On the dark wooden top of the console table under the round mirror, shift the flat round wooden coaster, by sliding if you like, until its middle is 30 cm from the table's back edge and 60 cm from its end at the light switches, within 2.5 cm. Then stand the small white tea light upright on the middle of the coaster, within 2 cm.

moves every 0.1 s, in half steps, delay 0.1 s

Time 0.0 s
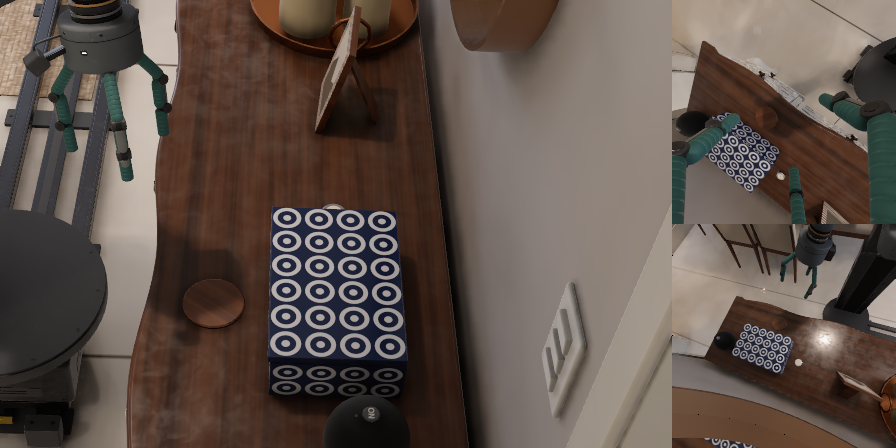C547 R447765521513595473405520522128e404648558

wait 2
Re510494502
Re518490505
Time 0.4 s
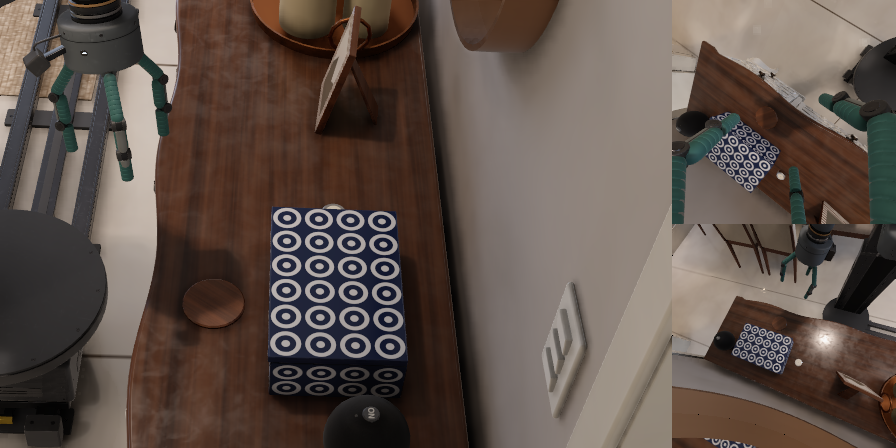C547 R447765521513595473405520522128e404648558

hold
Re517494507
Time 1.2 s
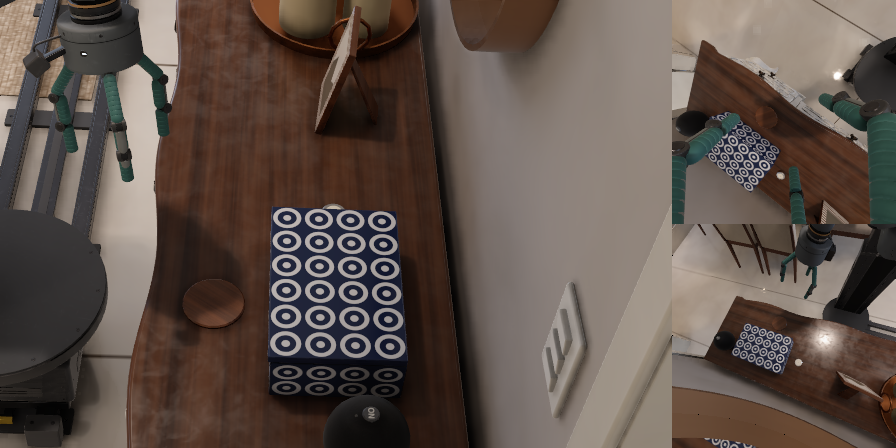C547 R446765521513595473405520522128e412645561

Re515498513
hold
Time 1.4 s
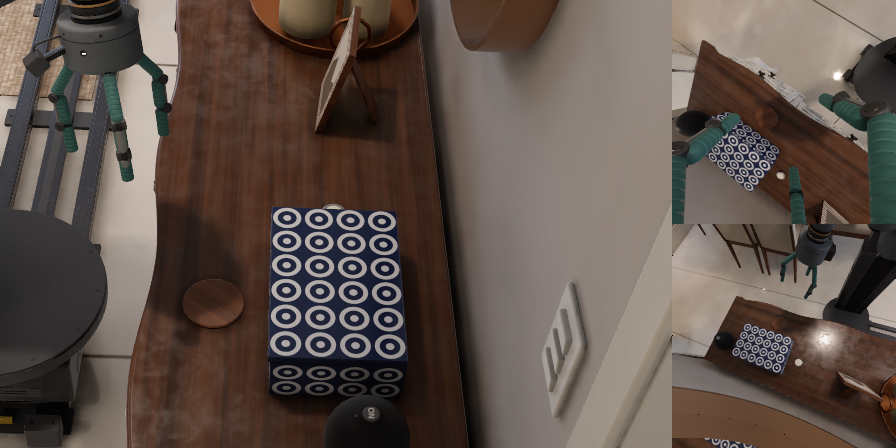C547 R447765521514595473404520522128e412645562

Re515498513
R501498498
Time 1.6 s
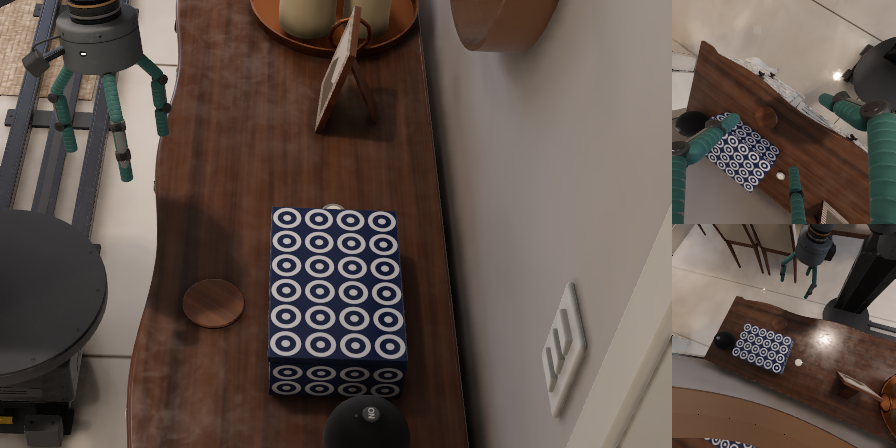C547 R446765521513595473405520522128e414645563

Re512500514
hold
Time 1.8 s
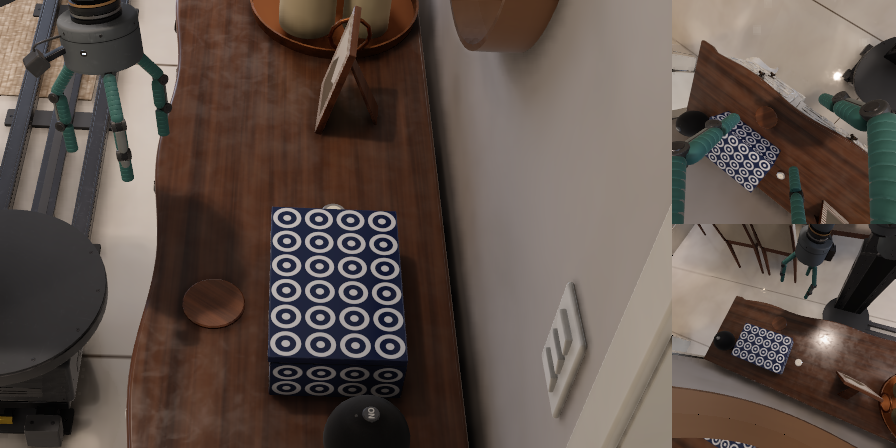C547 R447765521513595473405520522128e415645564

Re514500512
R500498500
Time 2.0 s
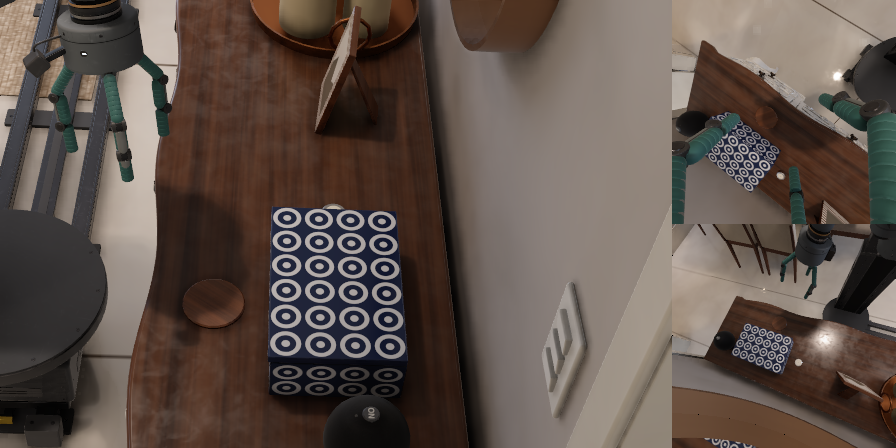C547 R447765521513595473404520522128e416645565

Re512500511
R503500495496500499460
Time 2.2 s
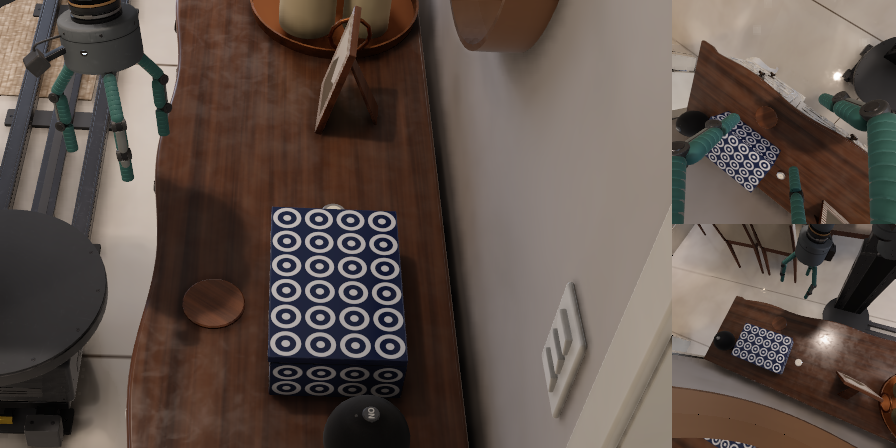C547 R447765521513595473404520522128e417645566

R508504491490500498460
R511506495488498496460
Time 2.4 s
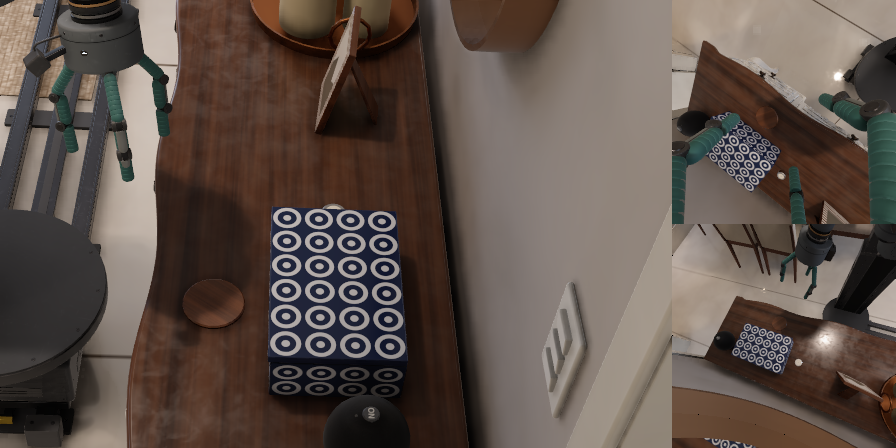C547 R447765520514595472405520522127e419645567

R511504498486498495460
R508502496485498497460
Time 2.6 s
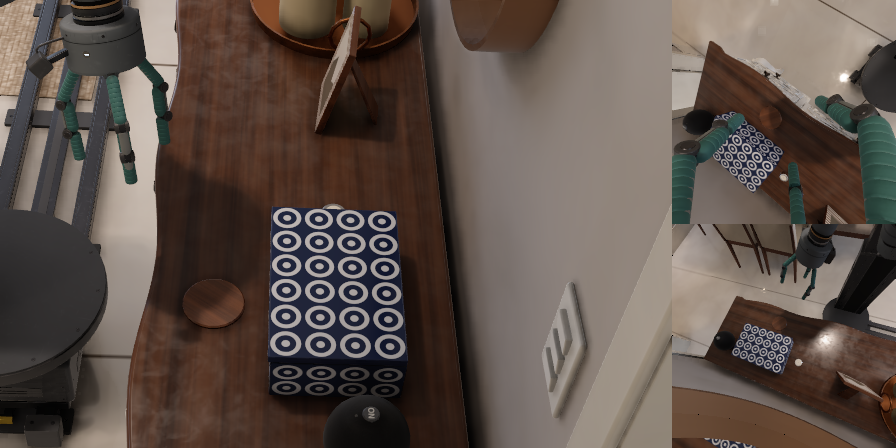C547 R448766520515594468405523520114e423646570

R508502496485498497460
R507504493485498497460e509524540
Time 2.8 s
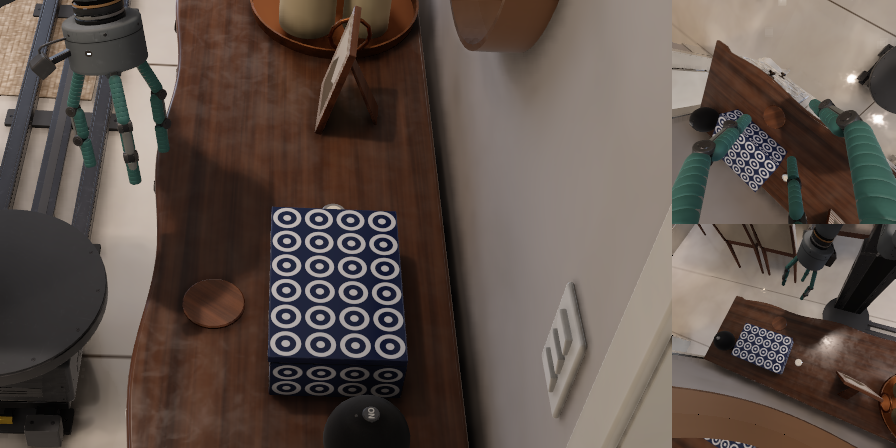C547 R449766519518591464405525518096e426648574

R510506490481498496460e505534542
R511508488476498496462
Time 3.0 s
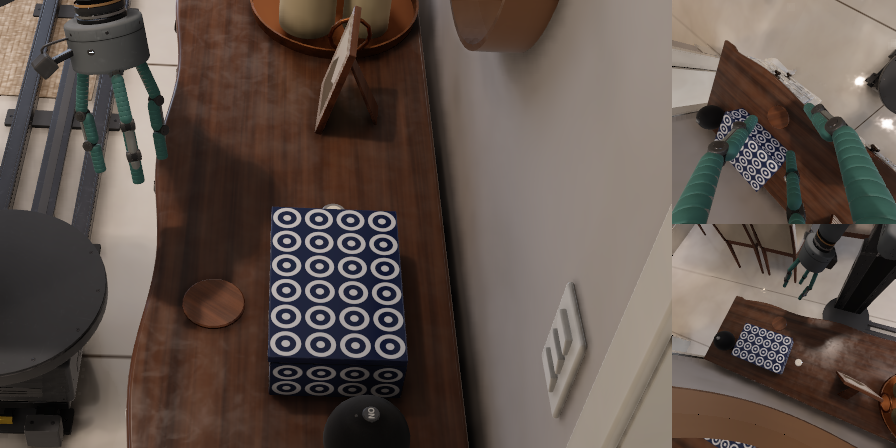C547 R451767519520588458405529515073e427652580

R511508488473498496500
R512508486472498495500
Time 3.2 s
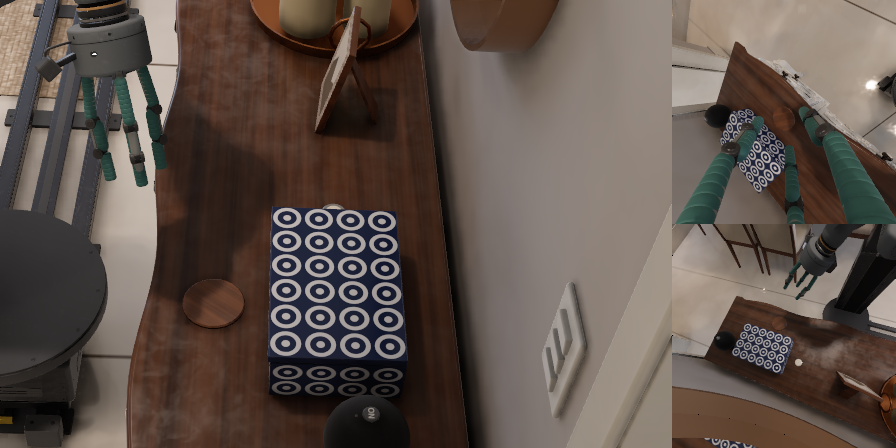C547 R452768518522585452406531512060e427655582

R510508485475498494500
R509508487479498495500
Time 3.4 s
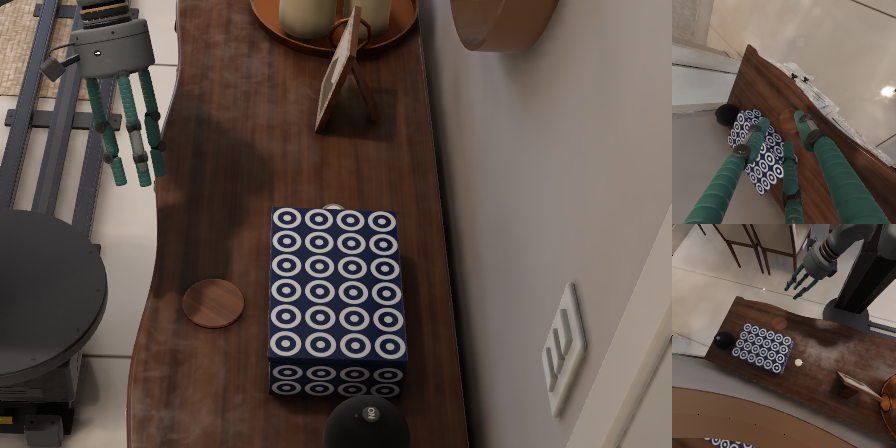C547 R453769517524579444406534507042e426659584

R506504495487500498500
hold
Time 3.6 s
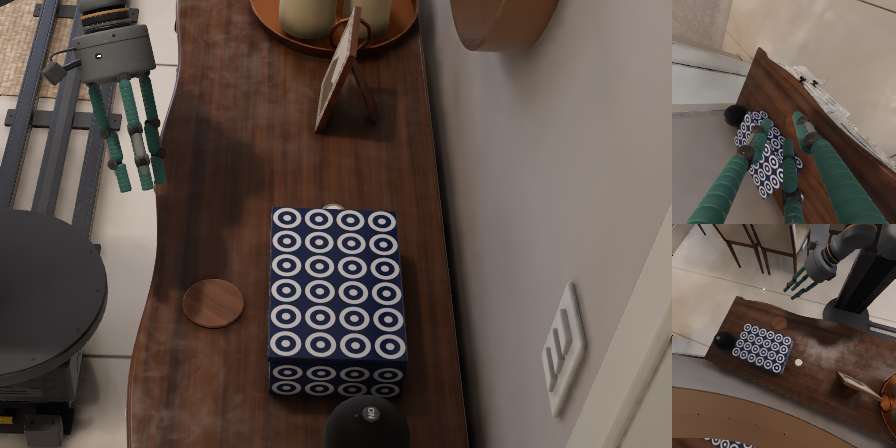C547 R454770515526574438407536504040e427662584

R502500501
hold
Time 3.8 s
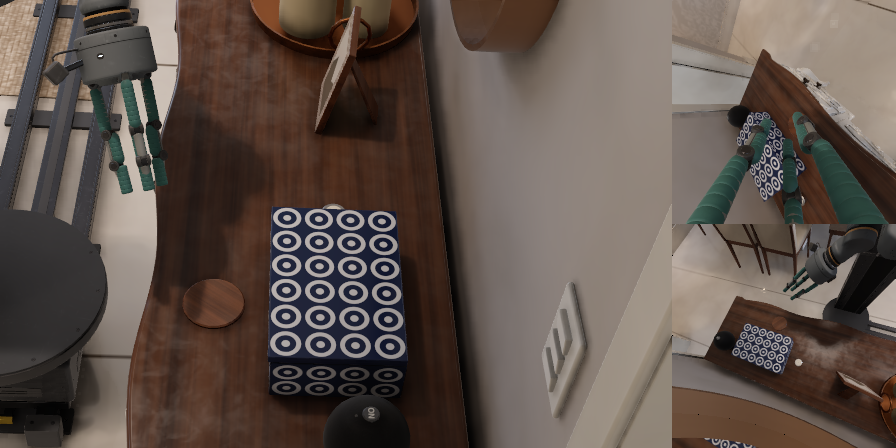C547 R454770515526572436407537503040e427663584

hold
hold
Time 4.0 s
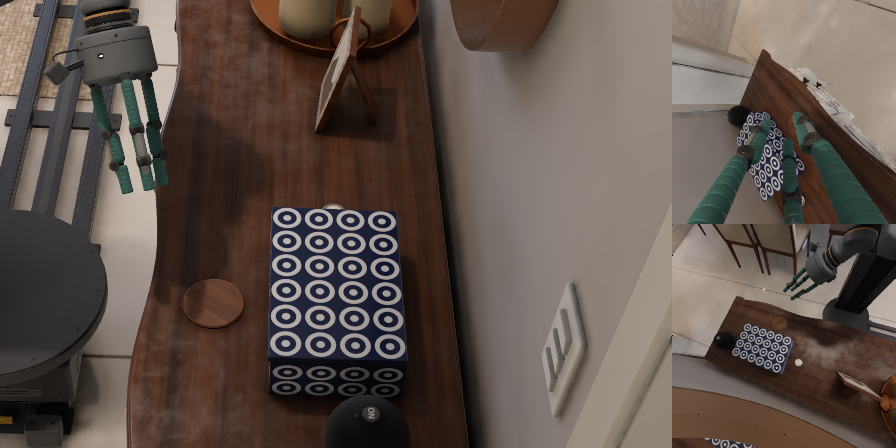C547 R455770515526572436407536503040e427663584

R516518491497498498500
R533538481494498498500
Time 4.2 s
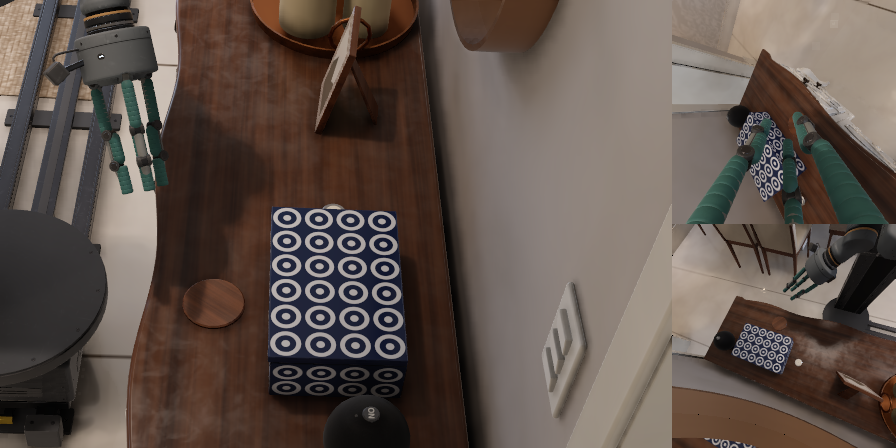C547 R455770515526572436407536503040e427663584

R548556473491498499500
R556564468490498498500
